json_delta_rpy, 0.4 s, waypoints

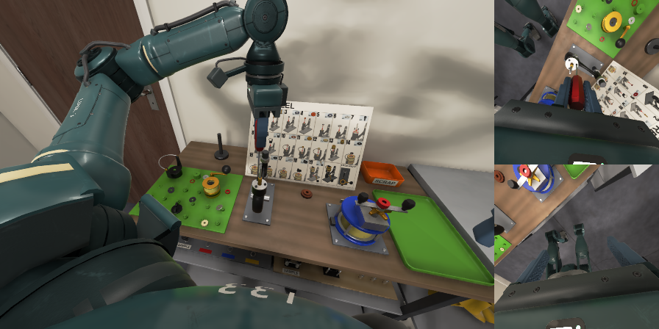R 317 -154 317, 0 0 -100, 0 -100 0, 110. L 383 230 278, 0 0 -100, 73 68 -1, 23. Base. Head 37 40. Camera 97 51 482, 61 46 -64, 60 -80 0

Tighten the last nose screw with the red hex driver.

{"right": {"position": {"x": 0.2, "y": 0.2, "z": -0.2}}, "left": {"position": {"x": -0.6, "y": -0.3, "z": 7.1}, "rotation": {"roll": 0.0, "pitch": 0.0, "yaw": 0.3}, "grip": 0.00}, "base": {"forward": 0.1, "left": -0.2, "turn_left": 0.0}, "head": {"pan": -0.1, "tilt": 0.0}}
